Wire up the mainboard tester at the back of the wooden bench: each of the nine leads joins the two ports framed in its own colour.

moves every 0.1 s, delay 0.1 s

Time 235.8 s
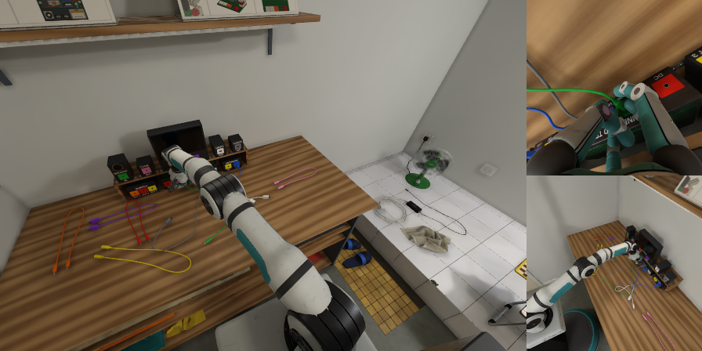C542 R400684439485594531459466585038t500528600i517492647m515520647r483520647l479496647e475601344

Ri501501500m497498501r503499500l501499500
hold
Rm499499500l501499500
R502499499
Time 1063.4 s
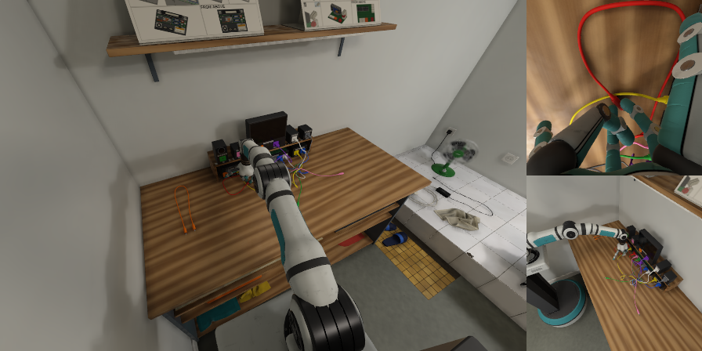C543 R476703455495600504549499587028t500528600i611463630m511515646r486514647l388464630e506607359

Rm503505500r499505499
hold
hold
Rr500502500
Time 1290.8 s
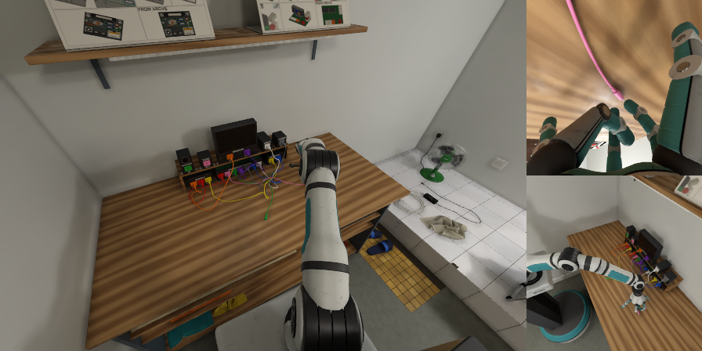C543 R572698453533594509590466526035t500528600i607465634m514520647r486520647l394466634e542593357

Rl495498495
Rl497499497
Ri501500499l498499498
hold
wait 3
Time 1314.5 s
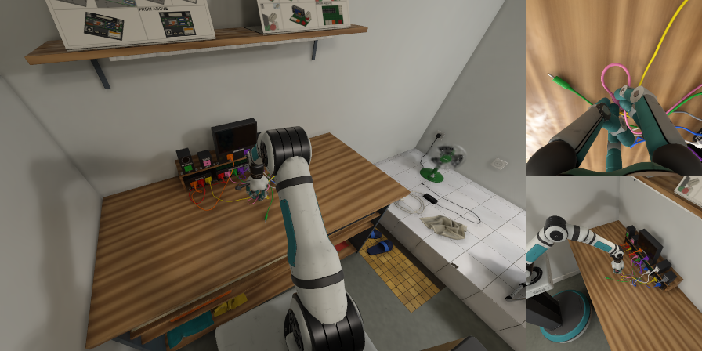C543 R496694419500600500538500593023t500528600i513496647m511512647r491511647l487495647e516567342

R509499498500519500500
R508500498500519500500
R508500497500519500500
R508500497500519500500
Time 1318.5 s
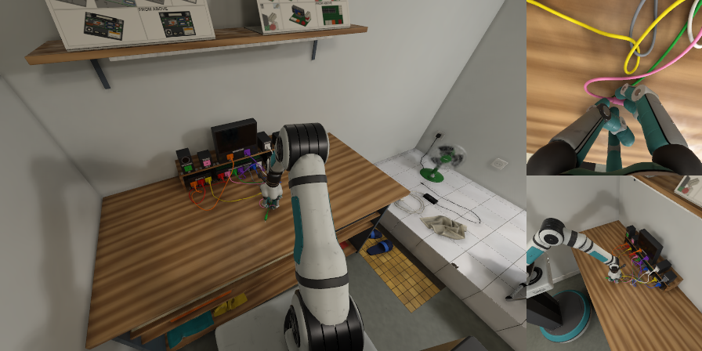C543 R511701413492600503595508469034t500528599i515495647m515518647r486518647l485495647e525564342

hold
Rt500500501
hold
hold
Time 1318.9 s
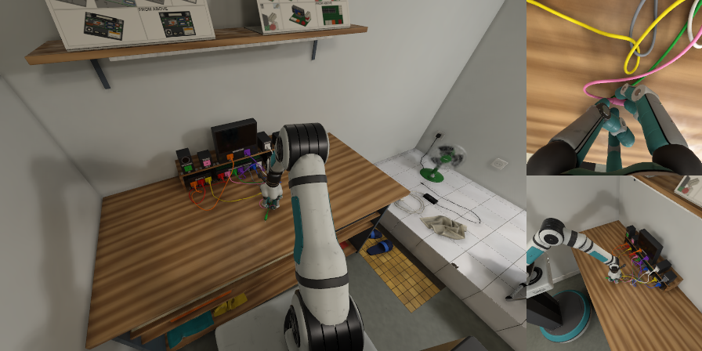C543 R511701413492600503595508469035t500528599i515495647m515520647r485519647l485495647e525564342

R500495500500500499500
R500490499500498498500
R499486497500486498500t500500499
R499486495499473498500
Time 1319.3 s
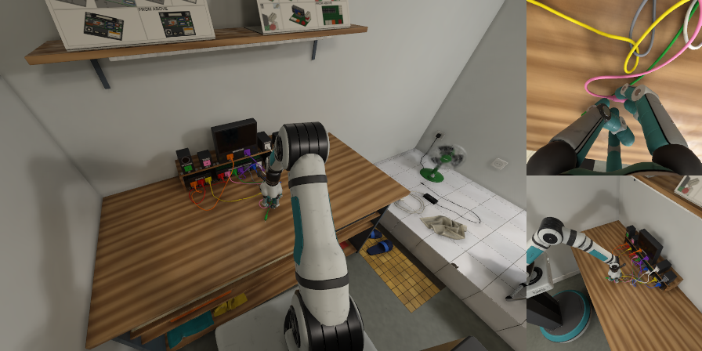C543 R511698413494600502596506472035t500528600i515495647m515520647r485519647l485495647e525563341

R500488494500465498500
R500491493500460498500
R501493492500456498500t500500501
R502494492501454498500
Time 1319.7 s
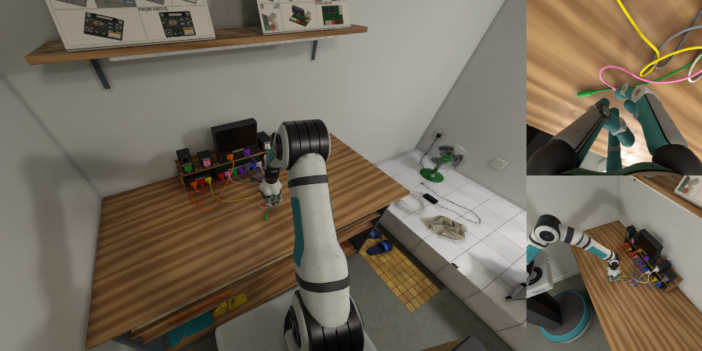C543 R511694411497600500596503526035t500528599i515495647m515520647r485519647l485495647e524561338

R504494492502451498500
R505495493502448498500
R507496494502447498500
R508497496502448498500t500500499
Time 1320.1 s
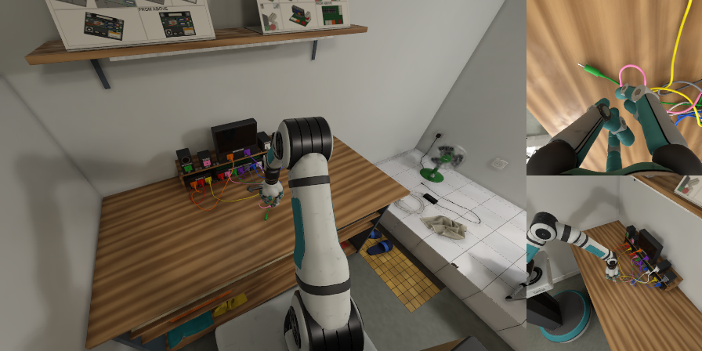C543 R512692408500600501553499585035t500528600i515495647m515520647r485519647l485495647e524558336

R508499497502450499500
R508499499502452500500
R508500500502453500500
R507500501502455501500t500500501
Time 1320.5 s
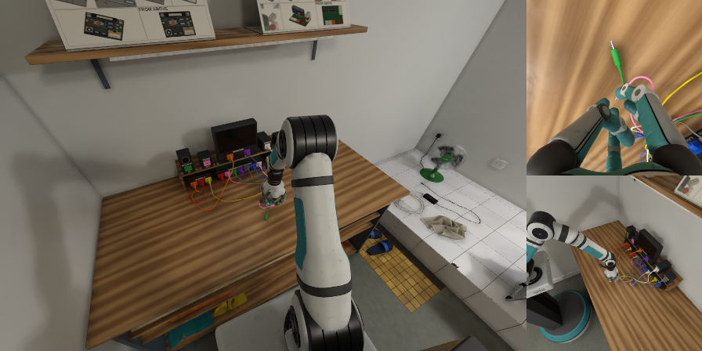C542 R511688412499600504483496598035t500528599i515495647m515520647r485519647l485495647e521552339

R507501502502456501500
R507502504502456501500
R506503505502456502500
R504504505501455502500
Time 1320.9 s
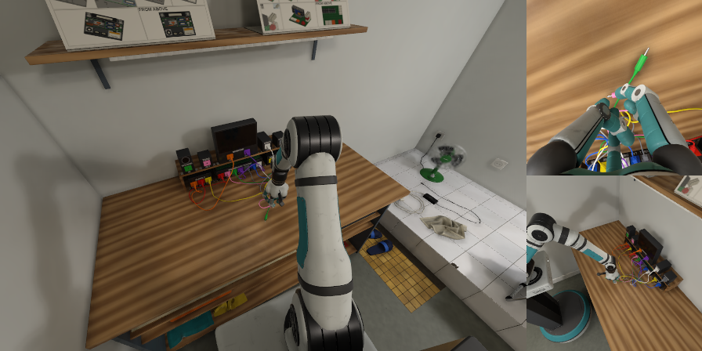C543 R518692409494600505426493567035t500528600i515495647m515520647r485519647l485495647e528557335

R503505506501455502500t500500499
R502505507501456502500t500499499
R501506507501457502500
R500507506500460502500
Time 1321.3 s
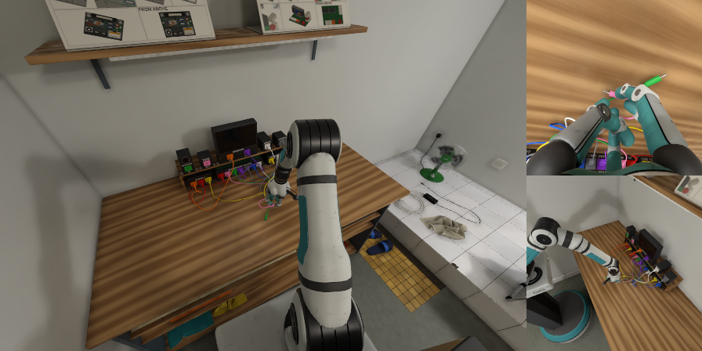C543 R519694412490599501402490515035t500528599i515495647m515520647r485519647l485495647e530560339

R499507506500463502500
R499505504500473502500t500501501
R500502501500488501500
hold
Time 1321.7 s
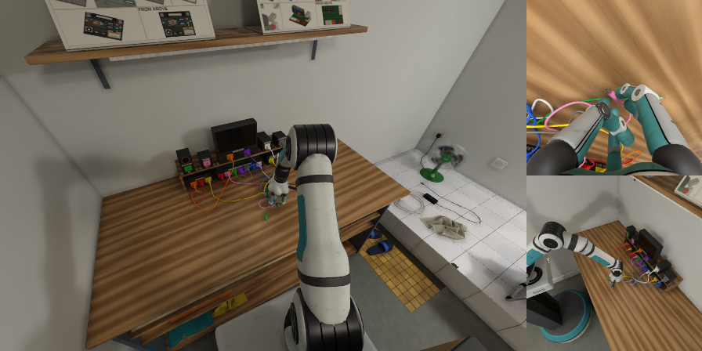C543 R518698414488599494408487463035t500528600i515495647m515520647r485519647l485495647e530565343

hold
R500500500501495500500
R500500502501490500500
R499502503501489500500t500499499
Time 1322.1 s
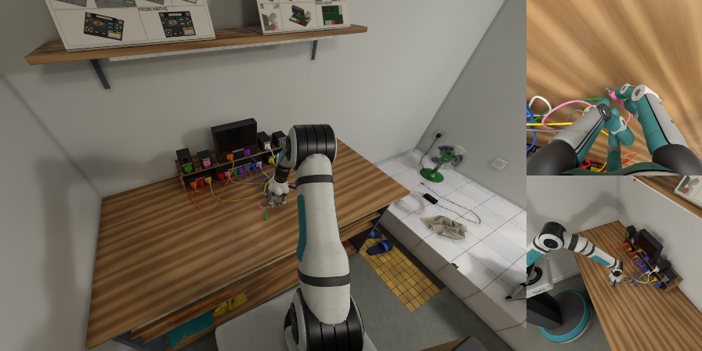C543 R518698414488599494410487458035t500528600i515495647m515520647r485519647l485495647e530566343

R499503502500489500500
R500503501500491500500
R500503501501494500500
R500505500500497500500t500500501
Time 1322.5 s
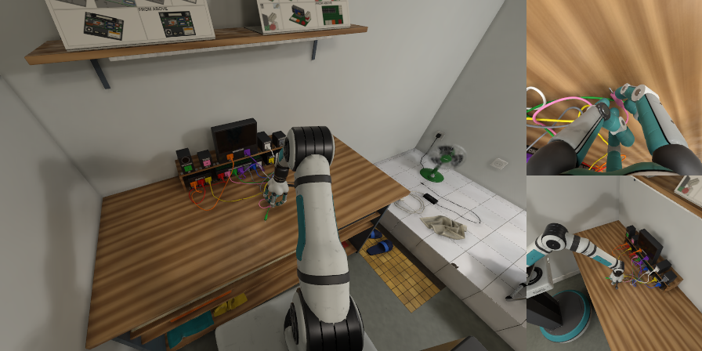C543 R518699415489599493417487445035t500527599i515495647m515520647r485519647l485495647e530568345

R500505499500499500500
hold
hold
Rt500500499
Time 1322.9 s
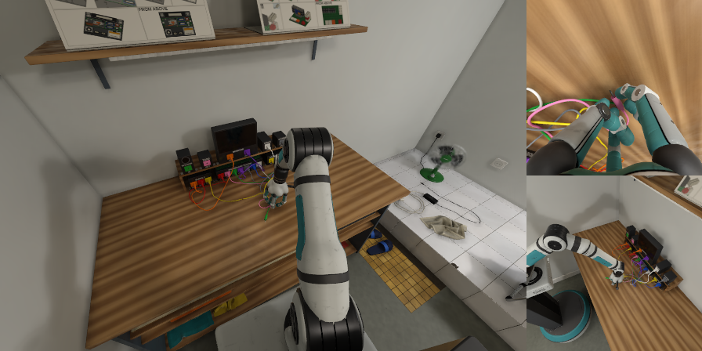C543 R518701415489599493418487444035t500527600i515495647m515520647r485519647l485495647e530569345

hold
Rt500500499
R499500499499505501500
R499501499499510501500
R499502499499510501500t500500501
R500502499499507501500
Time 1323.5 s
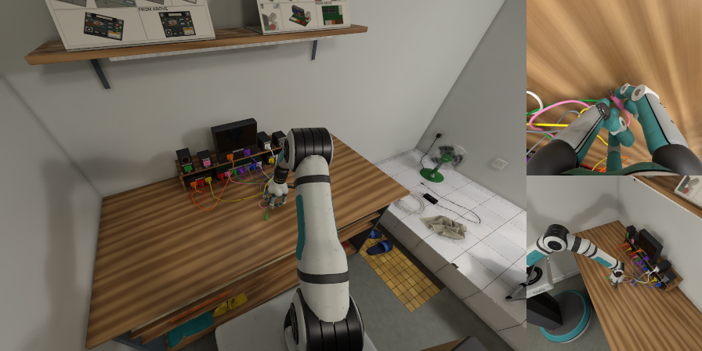C543 R518701415488599493415486450035t500528599i515495647m515520647r485519647l485495647e530569346

R500502499
R500502499
hold
Rt500500499
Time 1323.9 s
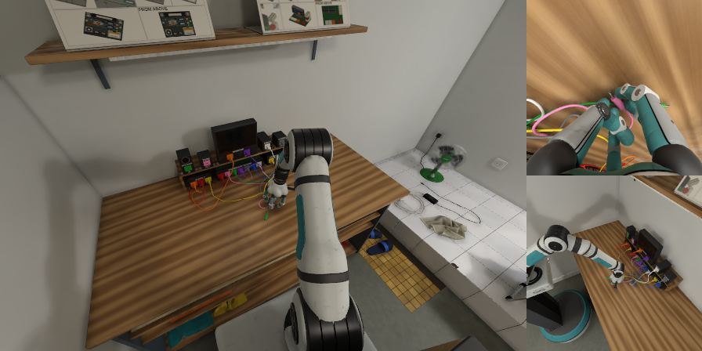C543 R517703415487599493412485455035t500528600i515495647m515520647r485519647l485495647e530570346

hold
Rt500500499
Ri498501500m497496500r503496500l502500500
Rt500500501
Rr503496500
Rm497496500r503496500
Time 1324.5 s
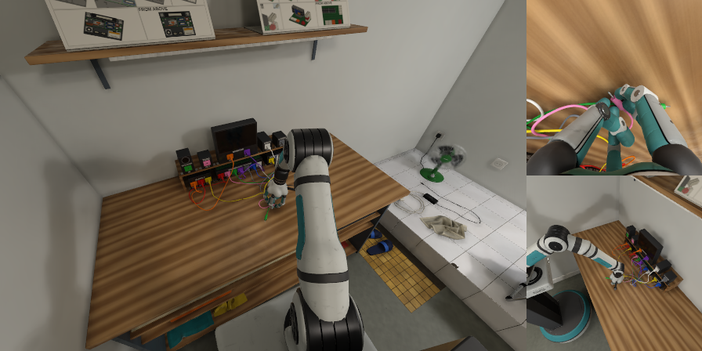C543 R517703415487599493412485455030t500528599i514495647m513517647r487517647l486495647e530570346

Rm497496500r503496500
Rm497496500r503496500
Rm496496499r505495498
Rt500500499m495496499r506495498
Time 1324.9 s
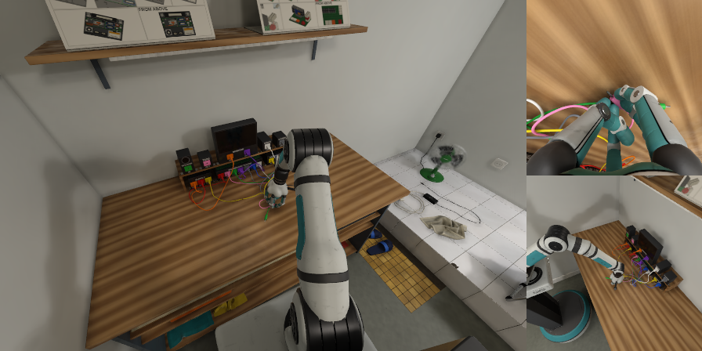C543 R517703415487599493412485455025t500528600i513496647m511513648r489513648l487495647e530570346

Rm493496498r507495497
Rm492496497r508496496
Rm490497496r508498496
Rm490500497r508501497
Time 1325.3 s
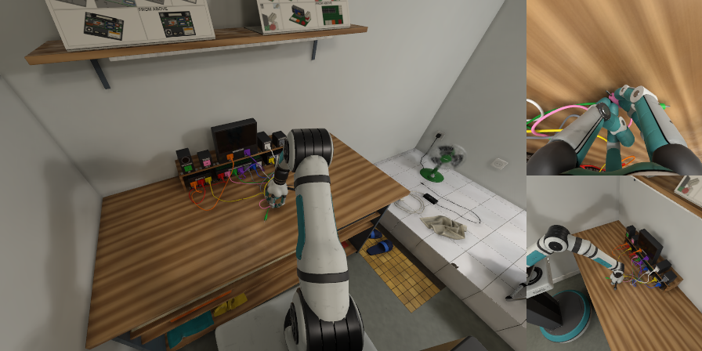C543 R517703415487599493412485455021t500528599i513496647m510510648r490510647l487495647e530570346

hold
hold
hold
hold
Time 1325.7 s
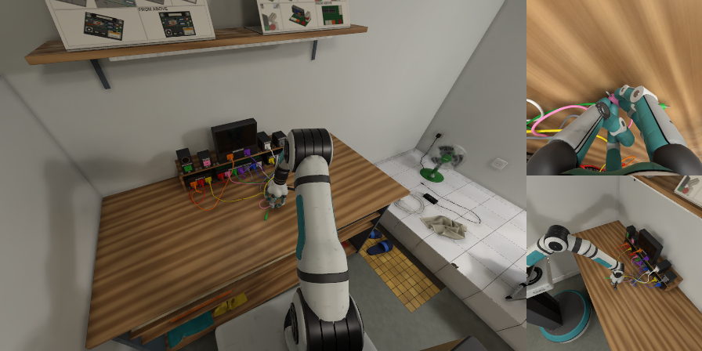C543 R517703415487599493412485455022t500528599i513496647m509511648r490511647l487495647e530570346

R500497499
hold
R501496500
R501495500
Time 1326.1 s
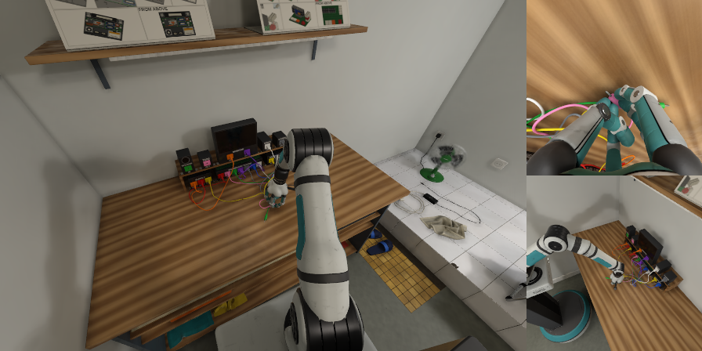C543 R517702415487599493412485455023t500528599i513496647m509512648r489511647l487495647e530570346

R500494499
R500494499
R500493499
R501493500
